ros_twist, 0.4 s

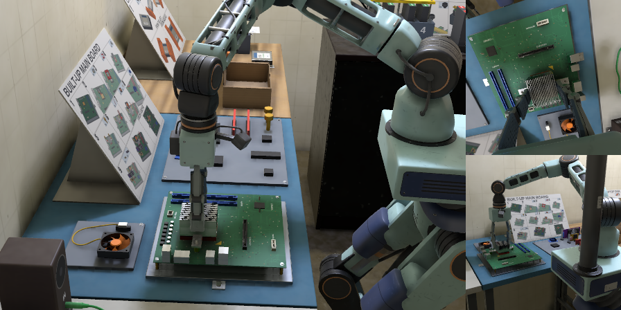R 479 247 74, -1 0 -100, -7 100 0, 62. Base. Camera 344 1208 727, 7 -88 -48, -100 -9 3

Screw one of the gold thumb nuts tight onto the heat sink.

twist: {linear: {x: 0.000, y: 0.000, z: 0.014}, angular: {x: 0.00, y: 0.00, z: 0.00}}
gripper: {position: 0.072}
cmd_vel: {linear: {x: 0.000, y: 0.000}, angular: {z: 0.000}}
